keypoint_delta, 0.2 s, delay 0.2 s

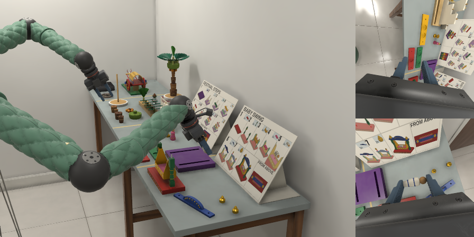R 110 671 1542, 48 87 14, 28 0 -96, 58. L -349 594 2007, 45 88 15, 87 -47 15, 38. Base. Camera 867, 0 33 94, 100 0 0

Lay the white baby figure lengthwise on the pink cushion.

R417487548499500498500500510 L500500500
